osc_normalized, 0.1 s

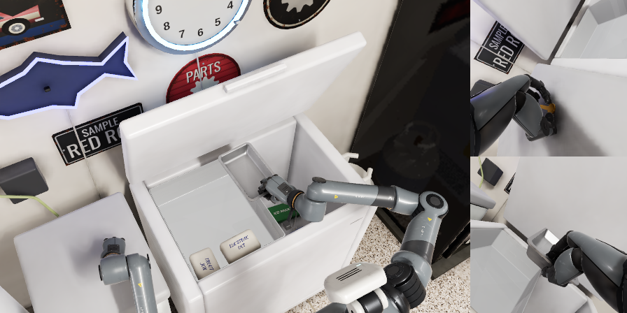R 590 -115 295, 51 12 -85, 83 19 52, 0, tips 17 36 122, 24 51 124, 6 49 123, -13 47 121. L 622 410 263, 17 20 -97, -92 37 -8, 8, tips 17 -27 108, 25 -61 110, 6 -44 68, -13 -41 60. Camera -89 385 1599, 53 -30 -80, -49 -87 0

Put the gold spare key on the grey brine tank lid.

[0.000, 0.000, 0.000, 0.000, 0.000, 0.000, 1.00, 0.000, 0.000, 0.000, 0.000, 0.000, 0.000, 0.000, 0.000, 0.000, 0.000, 0.000, 0.000, -0.001, -0.001, -0.003, 0.000, 0.000, 0.000, 0.91, 0.002, -0.007, 0.001, 0.000, 0.000, 0.000, 0.000, 0.000, 0.000, 0.000, 0.000, 0.000]
